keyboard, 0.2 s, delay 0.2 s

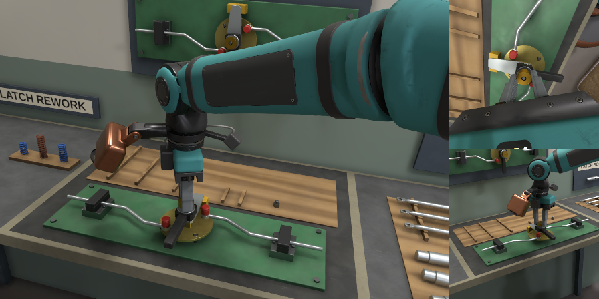R -54 405 582, 0 100 0, 20 0 -98, 28. Camera 480, 2 45 89, 100 -5 0

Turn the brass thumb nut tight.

> r1 e24 x28
